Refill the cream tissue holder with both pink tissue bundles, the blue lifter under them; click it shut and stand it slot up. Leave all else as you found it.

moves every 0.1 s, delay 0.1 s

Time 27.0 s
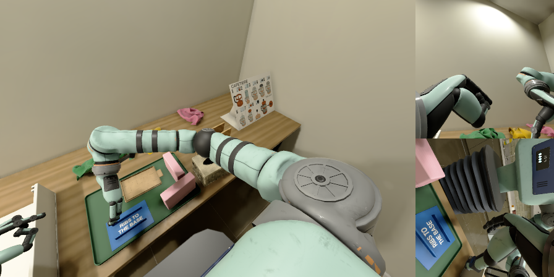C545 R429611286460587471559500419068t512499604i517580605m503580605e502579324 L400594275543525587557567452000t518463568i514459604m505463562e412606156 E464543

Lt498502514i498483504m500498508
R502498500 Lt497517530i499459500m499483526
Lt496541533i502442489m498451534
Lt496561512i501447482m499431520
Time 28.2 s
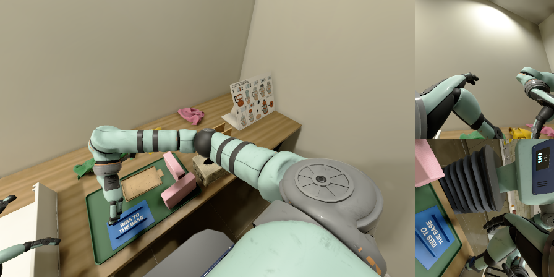C545 R431611288459587472557500418068t512499604i517580605m503580605e505579324 L402594278545525585556567451081t513531589i518390589m503389591e410606159 E465543

E587501
E602501
E597501
E571501
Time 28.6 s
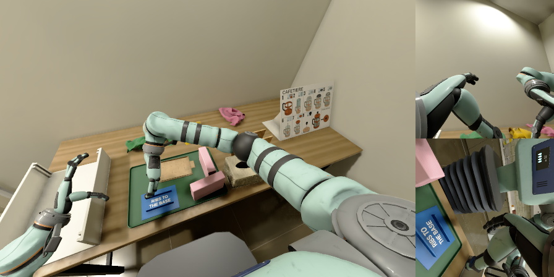C546 R459611309451587490521500402068t512499604i517580605m503580605e541579314 L428594311575525562533567433081t513531589i518390589m503389591e390606198 E488543

hold
hold
hold
hold
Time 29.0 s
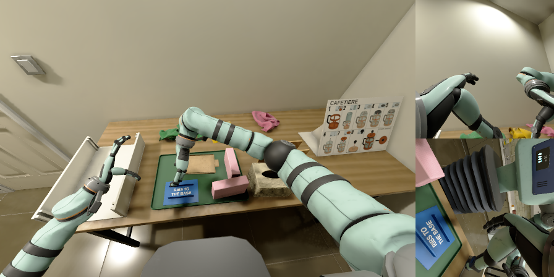C546 R470611314450587497507500400068t512499604i517580605m503580605e552579307 L440594320582525551523567429081t513531589i518390589m503389591e387606213 E496543

hold
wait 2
R503513499 L496490498t500498502i500502501m500501501
R505530500500500499500 L489481498t500491507i500507504m500504502
R506543500500500498500 L485474498t500498502i500502501m500501500
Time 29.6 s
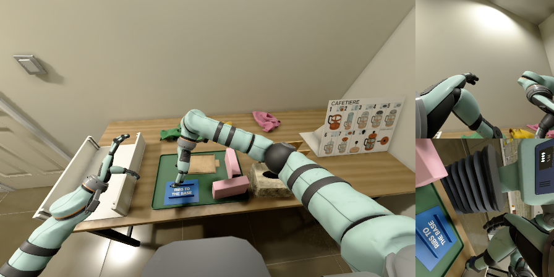C546 R471617314451587496507500400068t512499604i517580605m503580605e552582305 L437590319582525551523567429081t512528591i518392591m503391591e384603213 E496543

R507548499500500498500 L483471498t500491506i500506504m500504502
R507542499501500498500 L485474498t500503499i500498500m500500502
R506532499 L489479498t500497502i500502501m500501501
R504517499 L495488498t501487507i499509505m500506503
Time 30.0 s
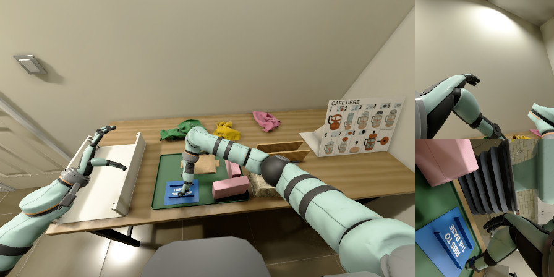C546 R474636314453588496508500400068t512499604i517580605m503580605e550590300 L431580319582525551523567429081t512525594i518394593m503392593e377594213 E496543

Lt500503497i500499499m501500500
L501498499i500496498m500498500
Lt500510494
R500500499
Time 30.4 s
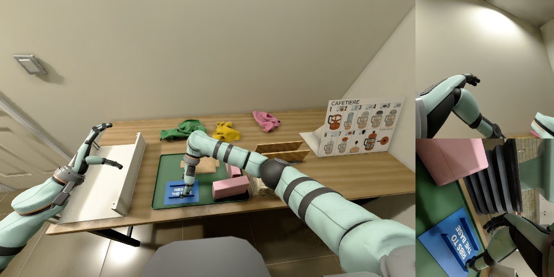C546 R474638314453588497507500400068t512499604i517580605m503580605e550591300 L430579319582525551523567429081t513527592i518394593m504392594e377594212 E496543

R498510499
R495520499
R494523498
R494519498500500500500
